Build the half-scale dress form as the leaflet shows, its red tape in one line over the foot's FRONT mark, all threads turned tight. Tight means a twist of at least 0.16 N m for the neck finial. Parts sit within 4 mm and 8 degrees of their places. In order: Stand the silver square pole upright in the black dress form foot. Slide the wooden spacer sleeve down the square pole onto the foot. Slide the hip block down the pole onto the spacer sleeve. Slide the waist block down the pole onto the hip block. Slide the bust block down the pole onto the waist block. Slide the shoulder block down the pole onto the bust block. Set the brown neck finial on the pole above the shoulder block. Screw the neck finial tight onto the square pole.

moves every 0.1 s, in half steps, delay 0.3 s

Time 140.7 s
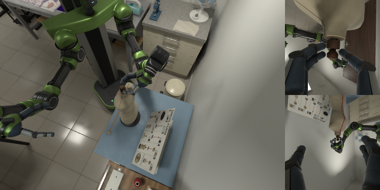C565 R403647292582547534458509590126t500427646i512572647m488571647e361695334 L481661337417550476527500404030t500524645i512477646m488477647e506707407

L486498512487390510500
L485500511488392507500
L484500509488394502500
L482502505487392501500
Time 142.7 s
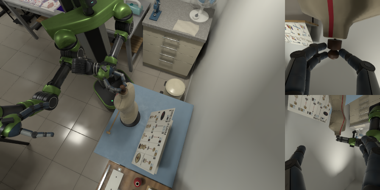C565 R403647291582547534458509590126t500427646i512572647m488571647e361695334 L477661337570521432570500572025t500523645i512479647m488484647e441721408

L515498510497606499500t500481492i500516494m500518492
L516498507499604498500t500481492i500517493m500519491
L516496507499602498500
L515496506499600498500
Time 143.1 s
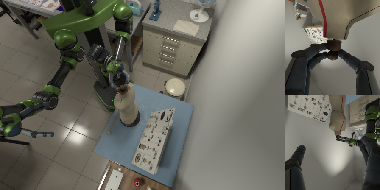C565 R403647292582547534458509590126t500427646i512572647m488571647e361695334 L478661337527521406596501528019t500518644i512482646m488484647e451731408

L515498506499600498500
L515498503500604500500
L516498500500608500500
L518498495501612502500
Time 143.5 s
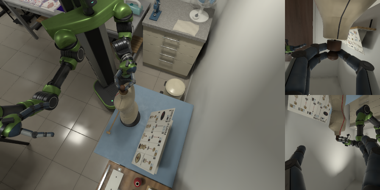C565 R403647291582547534458509590126t500427646i512572647m488571647e361695334 L479661337471521407595500470018t500518644i512482646m488484646e477734408

L517498493499612503500
L515498489499610503500
L513498490499602503500
L510498490499590503500
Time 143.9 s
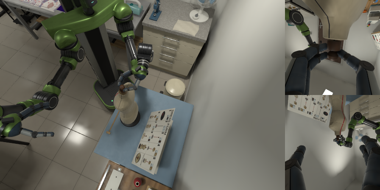C565 R403647292582547534458509590126t500427646i512572647m488571647e361695334 L479661337423522441561500421018t500518644i512482646m488484646e501730411

L507496492499576503500
L503496494498562501500
L501496497498550501500t500486494i500513495m500514494
L499496503498532501500t500495499i500504499m500505499
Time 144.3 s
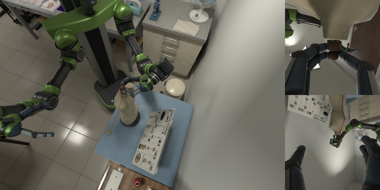C565 R403647291582547534458509590126t500427646i512572647m488571647e361695334 L480661336402522496504501400018t500518644i512482646m488484646e509712410

L498496505498516501500t500501500i500499500m500499500
Lt500502500i500498500m500498500
Lt500503500i500497500m500497500
hold
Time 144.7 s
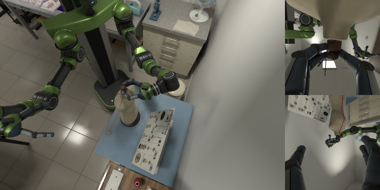C565 R403647291582547534458509590126t500427646i512572647m488571647e361695334 L481661335406521527472501404019t500519644i512482646m488484646e508690407

hold
hold
hold
hold
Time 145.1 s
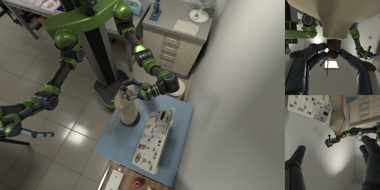C565 R403647292582547534458509590126t500427646i512572647m488571647e361695334 L481661336407521529470500405026t500522644i512479646m488481647e508688408

L501500506500486500500
L500500509500470500500
L501502511500452500500
L499500514500440500500i500499500m500496499
L498500517500428500500
